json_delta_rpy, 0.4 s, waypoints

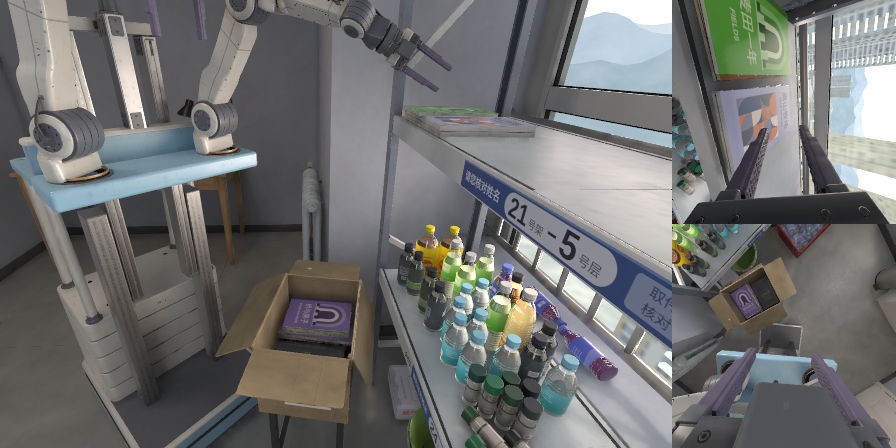R 527 -12 1509, 0 0 -100, 0 -100 0, 80. L 854 472 1437, 62 62 -49, 33 36 87, 44. Camera 1242 -384 1458, -58 69 -43, 76 65 2

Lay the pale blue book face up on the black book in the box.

{"right": {"position": {"x": -0.2, "y": -0.1, "z": 0.2}}, "left": {"position": {"x": 28.2, "y": 5.0, "z": -6.3}, "rotation": {"roll": 3.8, "pitch": -2.0, "yaw": -2.6}}}
